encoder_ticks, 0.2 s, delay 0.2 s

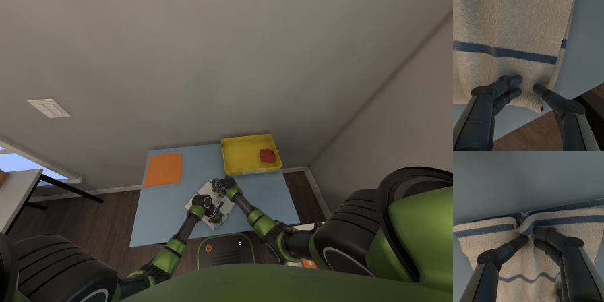R joints -29 -2 77 15 -37 157, 435 -9 802, -1 -1 -100, -73 -68 1, 5, tips 0 -8 144, 12 14 146, -12 15 146. L joints -30 -12 87 37 -87 69, 274 34 801, 2 2 -100, -70 -71 -2, 16, tips 0 16 145, 12 -18 147, -12 -18 147. Torso joints 786. Base. Head -8 56. Camera 101 -9 1779, 55 -8 -83, -14 -99 0
1723,2028,2920,2217,1622,3830,5,0,-8,144,12,14,146,-12,15,146,1702,1909,3037,2473,1063,2838,16,0,16,145,12,-18,147,-12,-18,147,786,0,0,2048,1958,2686

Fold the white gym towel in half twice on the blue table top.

1723,2028,2919,2219,1623,3827,0,0,2,140,12,7,143,-12,5,143,1638,1917,3020,2487,1105,2878,25,0,24,147,12,-18,147,-12,-18,147,785,0,0,2048,1957,2685
